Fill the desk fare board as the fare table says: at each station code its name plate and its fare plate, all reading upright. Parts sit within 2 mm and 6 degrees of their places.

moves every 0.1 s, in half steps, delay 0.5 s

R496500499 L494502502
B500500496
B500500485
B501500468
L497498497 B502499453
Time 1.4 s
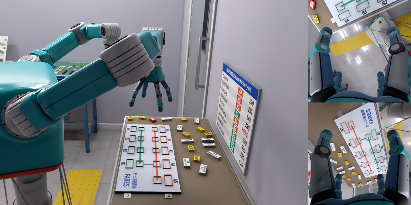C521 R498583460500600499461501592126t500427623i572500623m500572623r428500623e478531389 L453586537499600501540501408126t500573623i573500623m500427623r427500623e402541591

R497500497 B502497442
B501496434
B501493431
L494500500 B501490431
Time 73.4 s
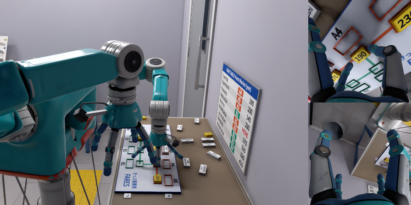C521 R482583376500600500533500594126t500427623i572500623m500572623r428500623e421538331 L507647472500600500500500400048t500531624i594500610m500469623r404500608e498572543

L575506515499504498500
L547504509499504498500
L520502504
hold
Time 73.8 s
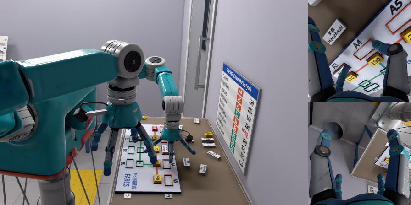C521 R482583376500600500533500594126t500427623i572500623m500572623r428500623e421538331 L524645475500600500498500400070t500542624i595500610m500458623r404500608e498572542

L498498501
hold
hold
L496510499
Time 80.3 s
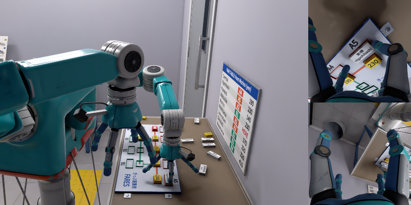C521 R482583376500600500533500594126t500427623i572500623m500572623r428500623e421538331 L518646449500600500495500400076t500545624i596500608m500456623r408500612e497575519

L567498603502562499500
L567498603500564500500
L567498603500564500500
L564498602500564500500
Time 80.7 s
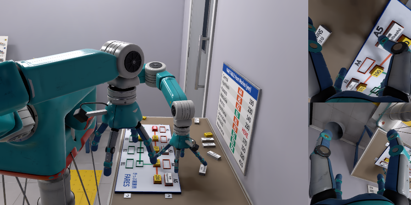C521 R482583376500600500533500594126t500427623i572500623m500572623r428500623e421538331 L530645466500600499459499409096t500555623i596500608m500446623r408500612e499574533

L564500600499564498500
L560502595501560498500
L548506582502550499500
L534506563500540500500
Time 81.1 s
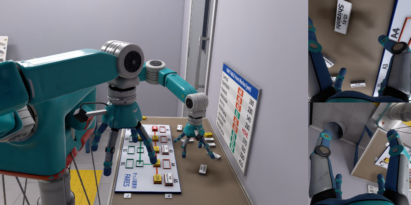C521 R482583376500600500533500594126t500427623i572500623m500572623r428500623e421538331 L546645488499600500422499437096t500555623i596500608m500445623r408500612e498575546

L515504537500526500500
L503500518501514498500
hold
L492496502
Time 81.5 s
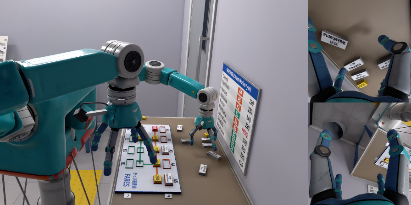C521 R482583376500600500533500594126t500427623i572500623m500572623r428500623e421538331 L560646508499600500403499475096t500555623i596500608m500445623r408500612e497578550

L492496502500500500500
hold
hold
hold
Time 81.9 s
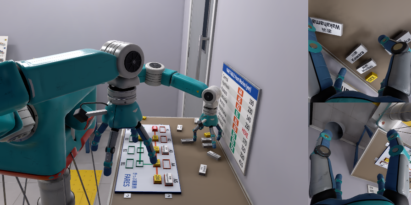C521 R482583376500600500533500594126t500427623i572500623m500572623r428500623e421538331 L564647513500600500401500488096t500555623i596500608m500445623r408500612e497579550

hold
hold
L491496497
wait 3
L488510502
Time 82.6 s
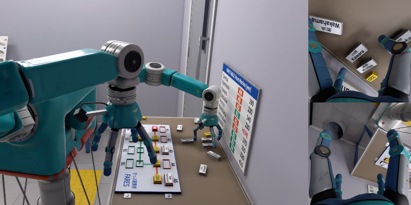C521 R482583376500600500533500594126t500427623i572500623m500572623r428500623e421538331 L564647513499600500401499487096t500555623i596500608m500445623r408500612e497579550

L489522503
L488526502
L490520501
L490516501
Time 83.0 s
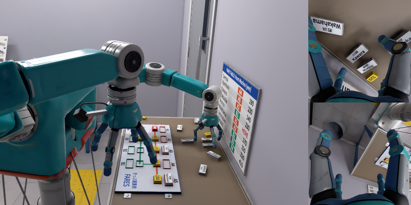C521 R482583376500600500533500594126t500427623i572500623m500572623r428500623e421538331 L564647513499600500401499487096t500555623i596500608m500445623r408500612e498579549

L488510502t500495500m500504500r495500496
L487504500t500487500m500512500
hold
Lm500512500
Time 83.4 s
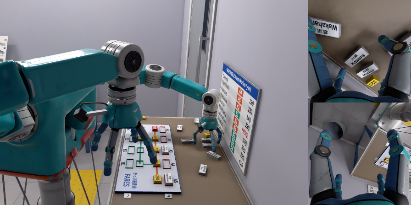C521 R482583376500600500533500594126t500427623i572500623m500572623r428500623e421538331 L564652513499600500401499487096t500555623i596500608m500445623r408500612e498582548

Lt500497500m500512500
Lt500497500m500512500
Lt500490500m500511500
Lt500488500m500506500
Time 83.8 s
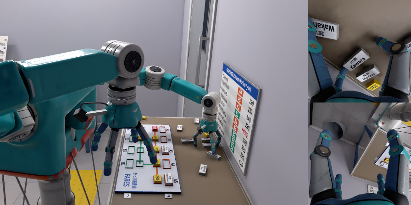C521 R482583376500600500533500594126t500427623i572500623m500572623r428500623e421538331 L564654513499600500401499487077t500545624i596500608m500454623r405500610e497583548

Lt500498499m500504499
Lt500500499i497500502m500505499r501500501
Li496500504m500506498r502500502
L489488499t500497500m500506499
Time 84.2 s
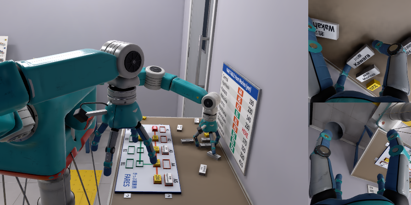C521 R482583376500600500533500594126t500427623i572500623m500572623r428500623e421538331 L564654513499600500401499487059t500539624i596500608m500467623r404500609e497583548

L487480500t500496499i496500503r502500502
L486466502500498500500i499500501
L484456503500494500500
L470458503499482498500
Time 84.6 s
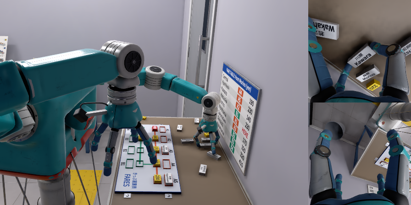C521 R482583376500600500533500594126t500427623i572500623m500572623r428500623e421538331 L564654513499600500401499487056t500537623i594500610m500469623r405500610e497583548

L452468506499466498500
L435480513500448500500
L424492517500436500500e486488542
L415498517500428500500
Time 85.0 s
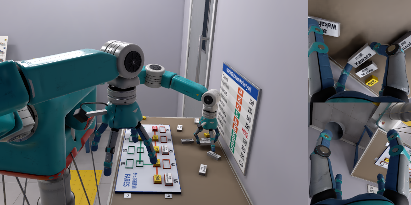C521 R482583376500600500533500594126t500427623i572500623m500572623r428500623e421538331 L563648514499600500401499485055t500537623i591500613m500469623r407500611e497580550

L412496518498426501500
L410498519498424501500
L410500519500424500500
L412502518501426502500
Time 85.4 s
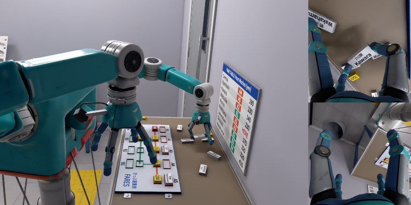C521 R482583376499600500533500594126t500427623i572500623m500572623r428500623e421538331 L551644516500600500412500452055t500537623i593500612m500469623r407500611e493574564

L413506518501428502500
L427508516498440501500
L443508513498454501500
L464506507500470500500
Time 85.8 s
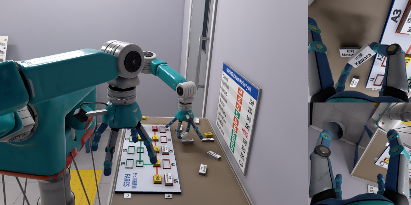C521 R482583376499600500533500594126t500427623i572500623m500572623r428500623e421538331 L533644520501600500451500413055t500537623i593500612m500469623r407500611e486570578

L482502503501486502500e509502489
L492500500501494502500e514502483
Le514510485
L496496501
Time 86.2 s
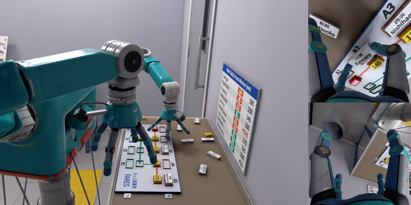C521 R482583376500600500533500594126t500427623i572500623m500572623r428500623e421538331 L517646524501600499493499400055t500537623i593500612m500469623r407500611e480569586

L496498501
hold
hold
L497500505499498498500
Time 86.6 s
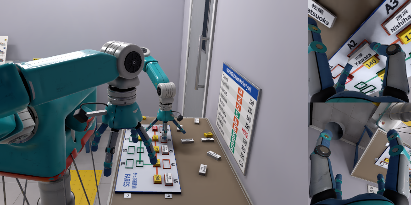C521 R482583376499600500533500594126t500427623i572500623m500572623r428500623e421539331 L515646524500600500501500400055t500537623i593500612m500469623r407500611e480568586

L496504507
L496508507500498500500
L497512503
L496514501
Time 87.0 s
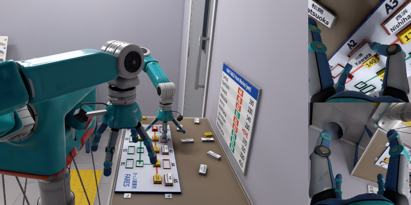C521 R482583376499600500533500594126t500427623i572500623m500572623r428500623e421538331 L515646524500600500500500400055t500537623i593500612m500469623r407500611e480568586

L496514501
L496510501
L498506501
L498504501
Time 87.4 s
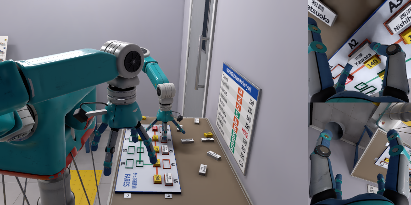C521 R482583376500600500533500594126t500427623i572500623m500572623r428500623e421538331 L515648525500600500502500400055t500537623i593500612m500469623r407500611e479569587

Lt500498500m500504499
Lt500499500m500501500
Lt500501500m500499500
Lt500502500m500497500
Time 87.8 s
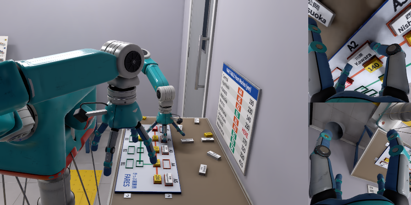C521 R482583376500600500533500594126t500427623i572500623m500572623r428500623e421538331 L515651525500600500502500400055t500537623i593500612m500469623r407500611e480570586

Lt500503500m500496500
Lt500504500m500495500
Lt500505500i502500498m500490500r499500499
Lt500502500i503500498m500492500r498500498
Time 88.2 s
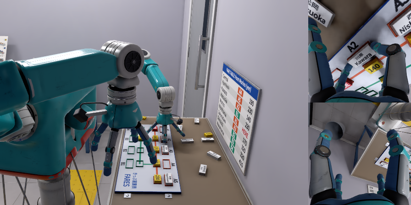C521 R482583376500600500533500594126t500427623i572500623m500572623r428500623e421538331 L515651525500600500502500400057t500538623i593500612m500468624r407500611e480571586

Li503500497
Lr497500497
Li502500498
L496492499
L496486499r498500498
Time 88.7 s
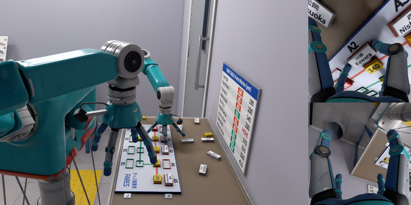C521 R482583376500600500533500594126t500427623i572500623m500572623r428500623e421538331 L515651525500600500502500400069t500543623i593500612m500461624r407500611e480571586

L495476504500498500500
L490468509500494500500t500496500m500504500r496500497
L478468525500482500500t500488500m500512500
L467476541500468500500t500488500m500512500
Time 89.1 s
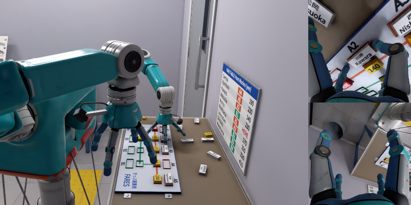C521 R482583376500600500533500594126t500427623i572500623m500572623r428500623e421538331 L515651525500600500502500400072t500543623i595500609m500457624r407500611e480571586

L452486563500454500500t500488500m500513500
L438494579500442500500t500497499i500500501m500505498r499500499
L432498587500434500500t500497499i497500502m500505498r501500500
L430500592500432500500i499500500m500503499r498500498
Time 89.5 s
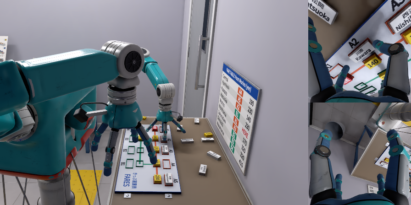C521 R482583376500600500533500594126t500427623i572500623m500572623r428500623e421538331 L514646526500600500505500400068t500541623i596500609m500459624r407500612e477567589

L430500592500432500500t500497500i499500501m500504500r499500499
L430500592500432500500i501500499r499500499
L432500592500432500500m500502500
L432500594500432500500i503500497r496500497
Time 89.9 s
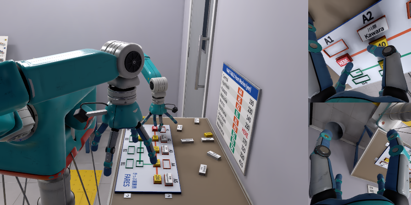C521 R482583376499600500533500594126t500427623i572500623m500572623r428500623e421538331 L504644541500600500542500409044t500529623i596500609m500472623r406500610e461563601

L432502592501434502500t500499500i501500499m500502500r497500497
L434504587501436502500i502500498m500501500r496500496
L443506574500446500500t500500501i502500498m500498501e453492497
L457508559500460500500r498500498
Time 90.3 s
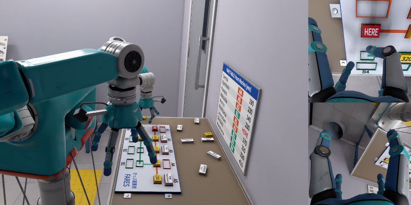C521 R482583376499600500533500594126t500427623i572500623m500572623r428500623e421538331 L490644561501600500581499441038t500526623i593500612m500475622r408500612e437557610

L474506537500476500500
L485504519500488500500r498500498
hold
hold
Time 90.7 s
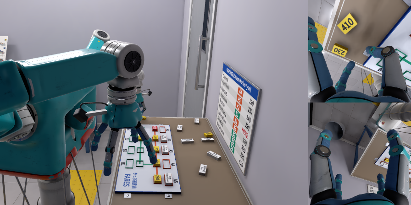C521 R482583376499600500533500594126t500427623i572500623m500572623r428500623e421538331 L476645579500600500599500487035t500525623i595500610m500477622r408500612e417550610

L496498501500500500500
hold
L496500501
L498512501
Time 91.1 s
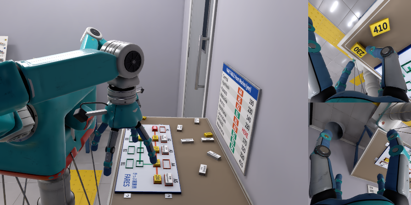C521 R482583376500600500533500594126t500427623i572500623m500572623r428500623e421538331 L471646586500600500600500503038t500526624i596500608m500474623r409500613e412549609

L498524501500498500500
L496526501
L496522501
L497518503
L496514501t500495500m500504500r494500495
L498506501t500487500m500512500
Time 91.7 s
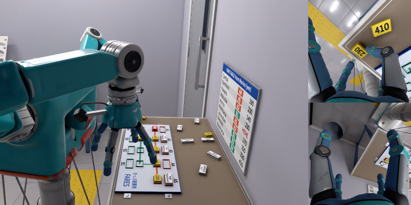C521 R482583376500600500533500594126t500427623i572500623m500572623r428500623e421538331 L471648586500600500600500503038t500526624i596500608m500474623r410500614e414550609

Lm500512500
Lt500497499i500500501m500504499
Lt500498498i498500502m500504498r501500500
L496500501t500497498i497500503
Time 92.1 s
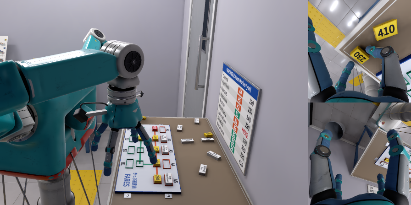C521 R482583376500600500533500594126t500427623i572500623m500572623r428500623e421538331 L471653586500600500600500504038t500526624i596500608m500474623r410500614e417551610

L496498501t500494499i495500504m500505499r502500502
L496492501t500495499
L496484501i497500503m500506498
L499472498502504499500
